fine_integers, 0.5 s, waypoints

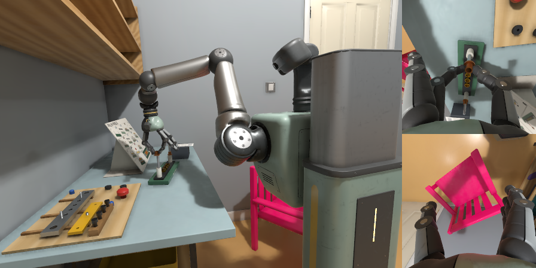R 485 -430 134, 0 0 -100, 0 100 0, 126, tips 0 -75 145, 23 74 147, 0 74 147, -23 74 147. L 377 461 147, -2 -6 -100, 33 94 -6, 11, tips 0 15 145, 23 -91 139, 0 -13 147, -23 -86 140. Base. Camera -491 492 338, 95 -26 -15, -27 -96 -6
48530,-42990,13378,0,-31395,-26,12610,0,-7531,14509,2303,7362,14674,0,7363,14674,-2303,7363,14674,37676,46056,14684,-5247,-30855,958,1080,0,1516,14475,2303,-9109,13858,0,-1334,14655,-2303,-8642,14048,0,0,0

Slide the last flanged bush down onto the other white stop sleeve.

48542,-42999,13366,0,-31405,-19,12610,0,-7528,14510,2303,7360,14675,0,7360,14675,-2303,7360,14675,37678,45977,14243,-5250,-30851,948,0,0,1141,14325,2303,-9401,13630,0,-587,14390,-2303,-8649,14041,1,-1,0
